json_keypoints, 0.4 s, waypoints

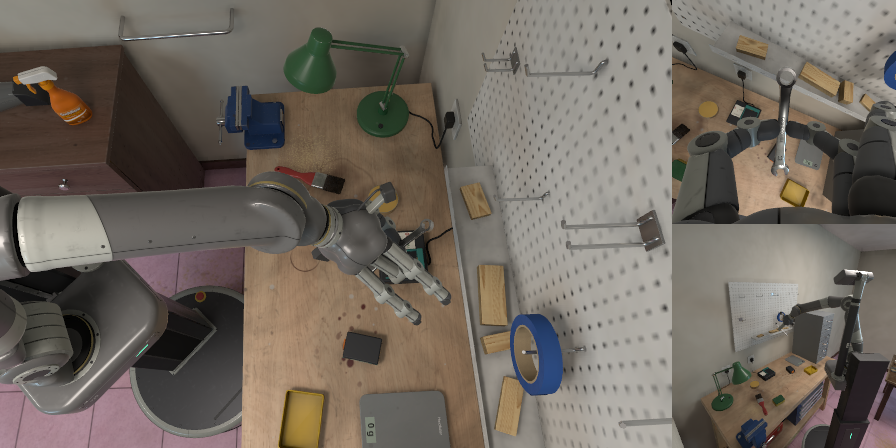R 447 550 539, 45 48 -75, 86 -45 22, 6, tips 0 -17 157, 30 116 164, 0 12 160, -30 117 163. Camera 537 329 1281, -25 23 -94, 74 67 -4
{"arm": {"points": [393.6, 492.4, 629.5, 436.1, 556.2, 536.4, 458.2, 544.7, 542.0], "thumb": [0.0, -16.9, 157.4], "index": [30.3, 116.4, 164.1], "middle": [0.0, 11.9, 159.5], "ring": [-30.3, 117.2, 162.6]}}

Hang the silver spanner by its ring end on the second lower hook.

{"arm": {"points": [397.9, 503.5, 674.9, 445.3, 573.3, 589.0, 461.2, 561.2, 590.2], "thumb": [0.0, -14.2, 156.0], "index": [30.3, 120.2, 160.1], "middle": [0.0, 7.7, 158.2], "ring": [-30.3, 116.9, 162.9]}}
